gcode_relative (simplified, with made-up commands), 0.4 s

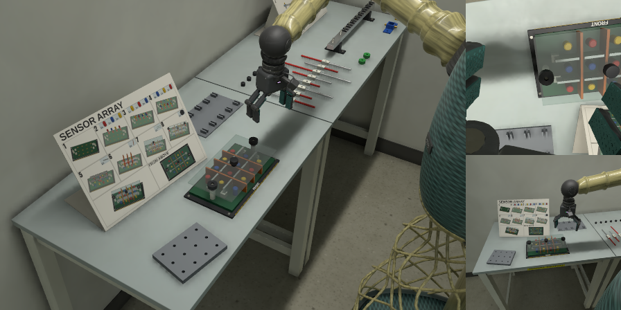R 614 -193 200, 1 0 -100, 72 69 1, 112. Camera 549 1049 1058, 11 -76 -64, -99 -15 1

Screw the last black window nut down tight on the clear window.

G91 G1 X-0.5 Y0.2 Z1.8
